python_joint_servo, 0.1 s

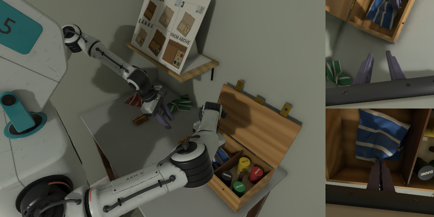R joints 99 18 -118 62 -68 74 39, 579 -159 65, -3 0 -100, -2 -100 0, 3. L joints 121 19 -124 100 98 -46 18, 535 27 161, 37 -21 -91, -82 -53 -21, 35. Torso joints 322. Base. Camera 143 -538 818, 41 65 -64, 82 -58 -5
right.servo_j([1.736, 0.322, -2.063, 1.082, -1.194, 1.289, 0.683])
right.gripper.move(0.003)
left.servo_j([2.120, 0.327, -2.168, 1.746, 1.708, -0.807, 0.313])
left.gripper.move(0.035)
torso.move(0.322)
base.move(0.000, 0.000, 0.000)

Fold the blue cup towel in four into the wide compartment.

right.servo_j([1.741, 0.321, -2.057, 1.062, -1.198, 1.303, 0.625])
right.gripper.move(0.000)
